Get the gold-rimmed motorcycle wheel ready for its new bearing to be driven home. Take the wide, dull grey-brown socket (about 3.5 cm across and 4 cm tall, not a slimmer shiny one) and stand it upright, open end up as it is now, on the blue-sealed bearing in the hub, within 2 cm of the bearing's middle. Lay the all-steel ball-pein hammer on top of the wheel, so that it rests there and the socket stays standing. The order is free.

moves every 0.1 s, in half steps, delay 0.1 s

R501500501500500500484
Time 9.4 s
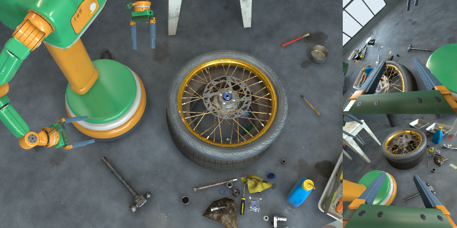C565 R401826385566563541531527409080e338757394 L447820468500552415412540525080e399774522

R514502501493492495500 L506492489498506491500
R534504502481478488500 L516482470493516480500
R555504501467464481500 L525468450489528467500
R572504502459454475500 L534456437485536457500
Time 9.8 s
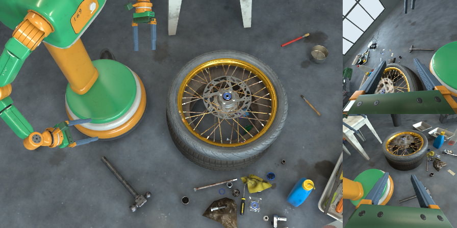C565 R405826385565563542542517411064e340759393 L449817464498550413419550530080e401775521

R581500500452448471500 L536448430483540448500
R584496497448446469500 L532444428482542444500
R584492494446446470500 L526440431482542441500
R581490491445446472500 L522438435482542438500
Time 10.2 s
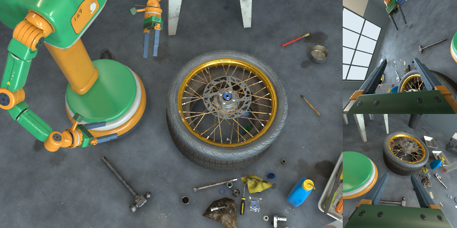C565 R424826384561566543574472439064e352765388 L456805447487541410460581543080e416780517

R577486490445446472500 L516438440482542438500
R573482488443448473500 L511438444482542438500
R570478485443448473500 L507438448483542437500
R566478484442448474500 L502440452483540437500e557498467
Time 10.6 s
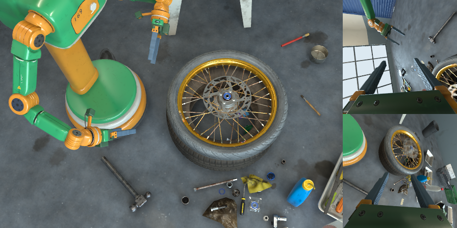C565 R440823381558572538580441488064e363767385 L459792435477539411513592536080e429781512

R563476481442448477500 L498442456483540437500e553494466
R560474480442450477500 L495444459485540436500e554488467
R555474480442450480500 L493446463485540436500e554484470
R552474480441450483500 L490448468483540437500e551482470
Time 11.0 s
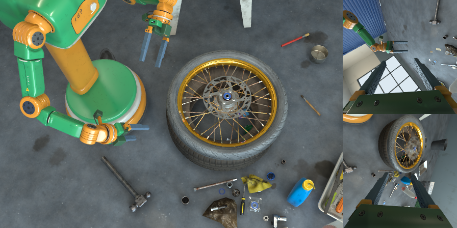C565 R452818377558576529567435537064e370766383 L458782427470541414557580519080e438779507

R549472477443452484500 L487452471483542437500e548480470
R545472475441452486500 L487454474485542436500e545476470
R539472475443452487500 L486456475486540437500
R537472475441452489500 L483460478486540437500
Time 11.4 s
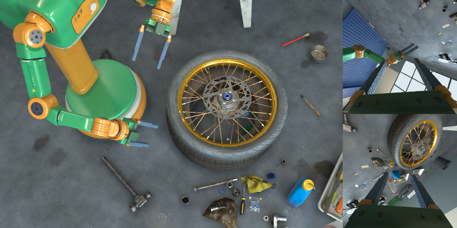C565 R463812372557581514535460585064e380763380 L456771420465549420590540485080e451773498

R535474473441454491500 L483462481485540438500
R534474475441454494500 L482464484486542440500
R528474475441452497500 L479468486489542440500
R525476474439452498500 L479470486488542438500
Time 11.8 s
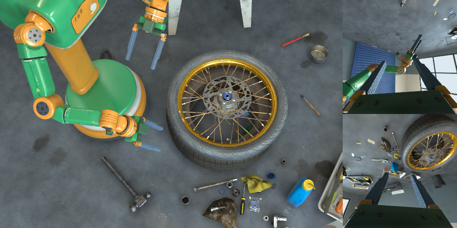C565 R469807367558581501505495600064e384761379 L452765416465557425591501458080e457768494

R523478474439454501500 L479472489489542440500
R521478476440454503500 L479474489490542441500
R520478477440452505500 L479478492492542440500
R517480477440452508500 L481480493493544442500e524454479
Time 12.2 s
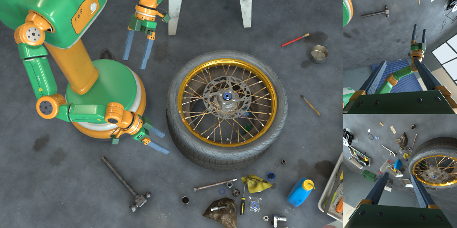C565 R474803361559579486471538588064e387758377 L448759413471566431565461435080e463760488

R514484477439454510500 L482484498496544442500e523454484
R510486478440454511500 L485486498496542442500
R508486479440452514500 L486488499497542443500e516452485
R507488481440452517500 L489490499500542443500e516446488
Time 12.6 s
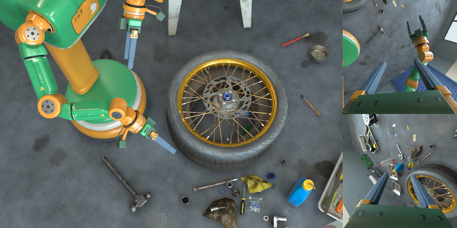C565 R477799355561574470439567542064e390754376 L444756412482576437513439422080e468747482

R505490482441454518500 L491494502503542444500e512448486
R504492483441454521500 L494496503504542445500e512446492
R502494485441452521500 L498496504506540446500
R501496486441452524500 L504496507507538445500e505442493
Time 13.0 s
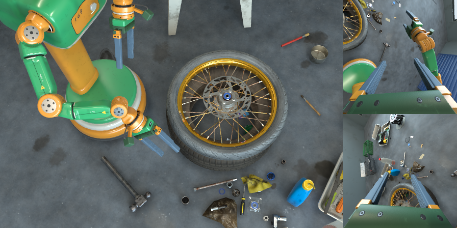C565 R478798352562569461424565495064e390752375 L444755412495582442469444423080e470738480

R499498487441452527500 L508496509510536445500e503442492
R498500489441454527500 L512496511513534445500e498446491
R496500490443454527500 L515496511514534450500e495448494
R495500491445456528500 L519496509515530451500e492450494
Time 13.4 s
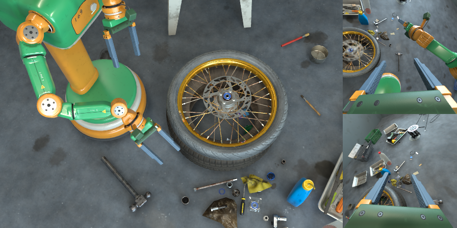C565 R478798349564562454425537445064e390751374 L446754414515584448432470433080e470726478

R496502493452462524500 L521496511513524458500e492460497
R496502496462468521500 L517494509510520467500e493464501
R497500497477480513500 L510496508507512478500e496470504
R497498500488492505500 L504498504e499488501
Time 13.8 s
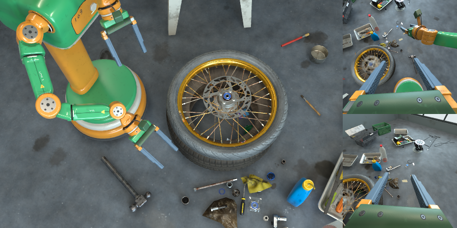C565 R478799347566558452440503420064e389749373 L450753415530582452417498445080e469717477

R499500501
hold
hold
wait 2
R498496504 L498500504
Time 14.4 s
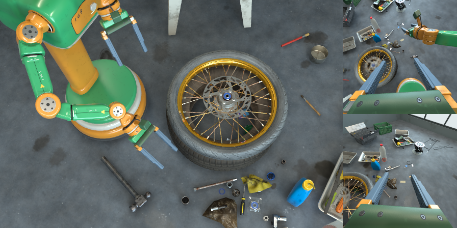C565 R477799347566557452441500419064e389749373 L450753415531582452416500445080e468715477

hold
L498498504
hold
hold
